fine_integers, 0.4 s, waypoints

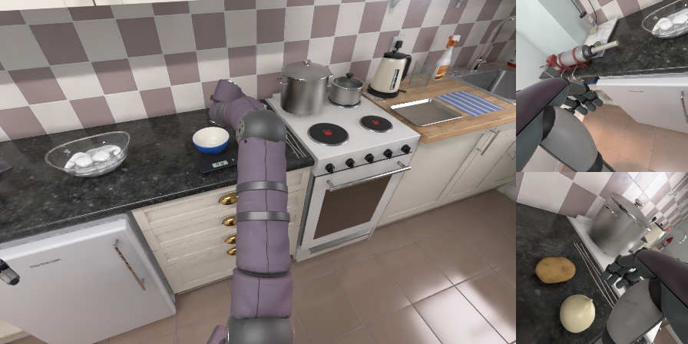R 418 -878 121, -3 -19 -98, -15 -97 19, 111, tips 15 -21 138, 21 105 141, 4 106 141, -12 106 136, -28 108 120. L 484 -79 299, 0 0 -100, -100 0 0, 114, tips 15 24 137, 21 -109 141, 4 -109 141, -13 -110 136, -28 -111 118. Camera 9 -79 670, 32 -67 -67, -90 -43 0
41818,-87813,12055,29419,-2237,-271,11125,1516,-2091,13848,2075,10513,14053,419,10553,14066,-1238,10582,13570,-2789,10809,11962,48352,-7867,29933,-22218,22204,22,11420,1504,2438,13741,2105,-10924,14062,403,-10931,14050,-1255,-10999,13595,-2807,-11108,11815

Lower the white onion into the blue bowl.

41821,-89333,12218,29245,-2587,-289,11149,1530,-2086,13855,2071,10531,14050,410,10536,14067,-1245,10592,13567,-2781,10851,12006,48332,-7818,29948,-22221,22208,14,11420,1505,2438,13741,2106,-10924,14063,403,-10931,14050,-1255,-10998,13595,-2807,-11108,11815
